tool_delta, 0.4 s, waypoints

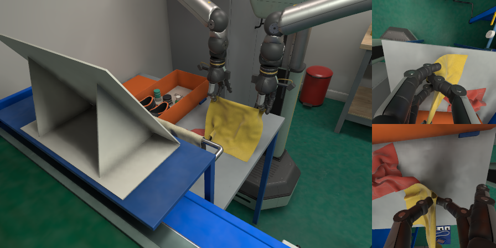R 98 570 915, -1 100 -1, 60 2 80, 0, tips 0 -10 143, 23 89 140, 0 8 145, -23 85 143. L 262 555 793, -1 100 -1, -56 -1 -83, 0, tips 0 -4 141, 23 5 144, 0 -17 152, -23 5 145. Base. Camera 711, -3 61 79, 100 5 0

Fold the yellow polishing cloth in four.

R504521470499499503500t500506498i500499500m500492497r500506496 L497478470502500495500t500496498i500501499m500523491r500500500 B500500500
